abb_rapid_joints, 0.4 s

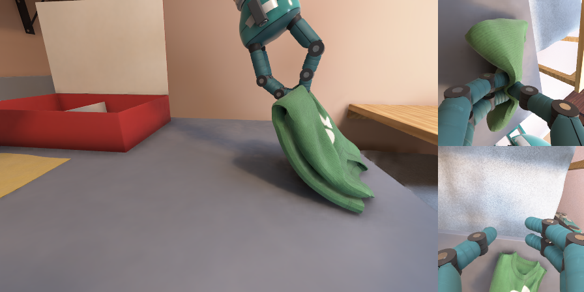R joints 130 81 -104 88 -69 84 19, 545 -345 964, 0 0 -100, -98 -17 0, 34, tips 0 -26 146, 12 25 147, -12 25 147. L joints 114 42 -76 81 -60 69 -53, 510 -67 936, -20 -49 -85, -31 -79 53, 0, tips 0 6 142, 12 -8 145, -12 -8 146. Torso joints 402. Base. Head 8 22. Camera 190 13 966, 92 13 -37, 14 -99 0
T_ROB_R: MoveAbsJ [130.0,81.4,-103.7,88.1,-68.9,83.9,19.5], vmax, fine, tool0;
T_ROB_R: g_MoveTo 33.6;
T_ROB_R: Set_thumb [0.0,-25.8,145.8];
T_ROB_R: Set_index [11.5,24.7,146.6];
T_ROB_R: Set_middle [-11.5,24.9,146.6];
T_ROB_L: MoveAbsJ [113.5,42.0,-76.0,80.7,-60.1,69.4,-52.8], vmax, fine, tool0;
T_ROB_L: g_MoveTo 0.0;
T_ROB_L: Set_thumb [0.0,5.8,142.5];
T_ROB_L: Set_index [11.5,-7.9,145.2];
T_ROB_L: Set_middle [-11.5,-8.0,145.5];
Set_torso [401.7];
Set_base [0.0,0.0,0.0];
Set_head [7.9,22.0];

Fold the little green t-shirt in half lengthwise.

T_ROB_R: g_MoveTo 33.2;
T_ROB_R: Set_index [11.5,24.8,146.5];
T_ROB_R: Set_middle [-11.5,25.0,146.5];
T_ROB_L: MoveAbsJ [115.0,42.5,-72.9,80.4,-57.0,70.2,-50.7], vmax, fine, tool0;
T_ROB_L: Set_thumb [0.0,-10.3,133.4];
T_ROB_L: Set_index [11.5,6.7,138.2];
T_ROB_L: Set_middle [-11.5,6.5,139.0];
Set_base [0.0,-0.1,0.0];
